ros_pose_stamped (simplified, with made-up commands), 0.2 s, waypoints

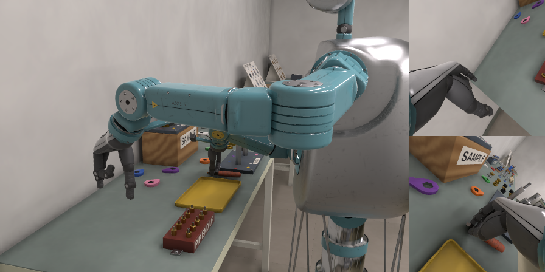R 467 -221 18, 11 2 -99, 16 -99 0, 4, tips 15 37 124, 23 55 125, 3 56 125. L 461 455 207, 0 0 -100, -95 32 0, 51, tips 15 -1 125, 15 -92 125, 6 -44 74. Base. Camera 30 1143 517, 32 -92 -25, -94 -33 0
right_pose: {position: {x: 0.4670, y: -0.2213, z: 0.0181}, orientation: {x: -0.995, y: -0.082, z: -0.056, w: 0.004}}
right_gripper: {position: 0.0038}
right_thumb: {thumb_x: 0.0153, thumb_y: 0.0367, thumb_z: 0.1243}
right_index: {index_x: 0.0228, index_y: 0.0549, index_z: 0.1253}
right_middle: {middle_x: 0.0034, middle_y: 0.0561, middle_z: 0.1249}
left_pose: {position: {x: 0.4606, y: 0.4548, z: 0.2068}, orientation: {x: 0.583, y: -0.812, z: -0.001, w: 0.002}}
left_gripper: {position: 0.0513}
left_thumb: {thumb_x: 0.0152, thumb_y: -0.0015, thumb_z: 0.1246}
left_index: {index_x: 0.0151, index_y: -0.0920, index_z: 0.1253}
left_middle: {middle_x: 0.0062, middle_y: -0.0436, middle_z: 0.0742}
base: {forward: 0.0000, left: 0.0000, turn_left: 0.000}

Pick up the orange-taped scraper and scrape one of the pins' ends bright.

right_pose: {position: {x: 0.4630, y: -0.1978, z: 0.0426}, orientation: {x: -0.972, y: -0.236, z: 0.006, w: -0.007}}
right_gripper: {position: 0.0000}
right_thumb: {thumb_x: 0.0196, thumb_y: 0.0703, thumb_z: 0.1077}
right_index: {index_x: 0.0188, index_y: 0.0327, index_z: 0.1142}
right_middle: {middle_x: 0.0046, middle_y: 0.0458, middle_z: 0.1195}
left_pose: {position: {x: 0.4606, y: 0.4549, z: 0.2069}, orientation: {x: 0.583, y: -0.812, z: -0.001, w: 0.002}}
left_gripper: {position: 0.0511}
left_thumb: {thumb_x: 0.0153, thumb_y: -0.0015, thumb_z: 0.1246}
left_middle: {middle_x: 0.0062, middle_y: -0.0436, middle_z: 0.0743}
base: {forward: -0.0005, left: 0.0000, turn_left: 0.000}
